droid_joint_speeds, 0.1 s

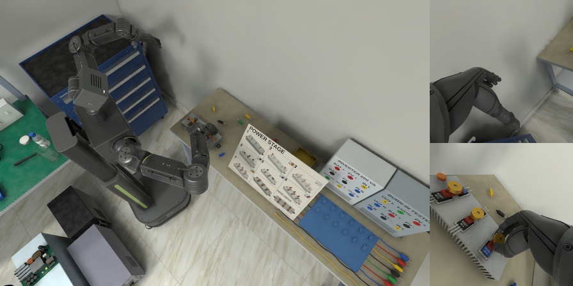R joints 105 61 -122 127 52 -47 59, 462 -181 69, -1 -1 -100, 92 40 -1, 18, tips 11 26 103, 19 56 105, 3 57 105, -11 51 102, -23 53 92. L joints 147 78 -118 119 90 -81 40, 448 330 313, 0 0 -100, -100 0 0, 81, tips 13 10 103, 18 -89 104, 3 -90 105, -11 -90 102, -24 -88 86. Torso joints 676. Base. Camera 173 -792 1211, 22 42 -88, 82 -57 -7

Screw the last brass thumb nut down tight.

[-0.15, -0.77, 0.20, -0.08, 0.19, -1.65, 2.14, 0.96, 0.011, 0.002, -0.002, 0.000, 0.000, 0.000, 0.000, 0.000, 0.000, 0.000, 0.000, 0.000, 0.000, 0.000, 0.000, 0.00, 0.00, 0.00, 0.00, 0.00, 0.01, 0.00, 0.00, 0.000, 0.000, 0.000, 0.000, 0.000, 0.000, 0.000, 0.000, 0.000, 0.000, 0.000, 0.000, 0.000, 0.000, 0.000, 0.002, 0.000, 0.000, 0.00]
